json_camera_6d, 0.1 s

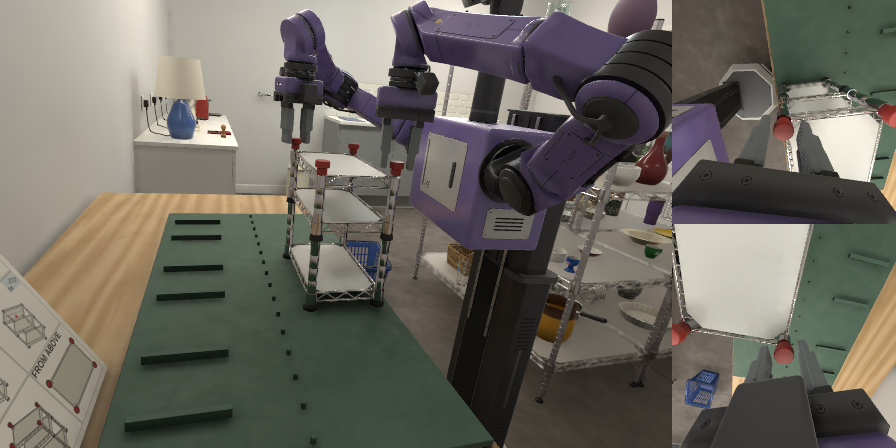R -88 -190 890, -10 94 31, -78 12 -61, 36. L 108 -111 714, -10 94 32, -100 -10 -1, 36. Base. Camera 407, 10 -94 -32
{"right": {"position": [-0.088, -0.190, 0.890], "rotation": [0.615, 0.304, -0.728, -0.783, 0.122, -0.610], "gripper": 0.036}, "left": {"position": [0.108, -0.111, 0.714], "rotation": [-0.024, 0.318, -0.948, -0.995, -0.098, -0.007], "gripper": 0.036}, "base": [0.000, 0.000, 0.000]}

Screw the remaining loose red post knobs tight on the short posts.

{"right": {"position": [-0.088, -0.188, 0.891], "rotation": [0.615, 0.304, -0.727, -0.783, 0.122, -0.611], "gripper": 0.036}, "left": {"position": [0.108, -0.108, 0.715], "rotation": [-0.025, 0.319, -0.947, -0.995, -0.097, -0.007], "gripper": 0.036}, "base": [0.000, 0.000, 0.000]}
